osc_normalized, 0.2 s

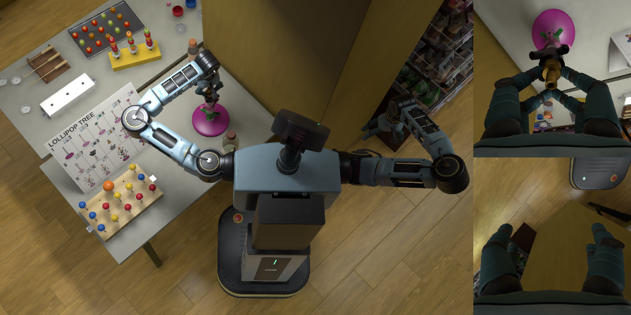R 276 -385 243, 0 0 -100, 0 100 0, 112, tips 19 -66 131, 19 66 131, -19 66 131, -19 -66 131. L 451 258 247, 14 3 -99, -34 94 -2, 20, tips 19 18 129, 19 -19 131, -19 -5 125, -19 5 125. Base. Camera -493 187 1897, 37 -2 -93, 1 -100 3

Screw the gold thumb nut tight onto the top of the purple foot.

[0.000, 0.000, 0.000, 0.000, 0.000, 0.000, -1.00, 0.000, 0.000, 0.000, 0.000, 0.000, 0.000, 0.000, 0.000, 0.000, 0.000, 0.000, 0.000, 0.004, -0.007, -0.002, -0.001, 0.000, -0.083, 0.90, 0.000, 0.000, 0.000, 0.000, 0.000, 0.000, 0.000, 0.000, 0.000, 0.000, 0.000, 0.000, 0.000, 0.000, 0.000]
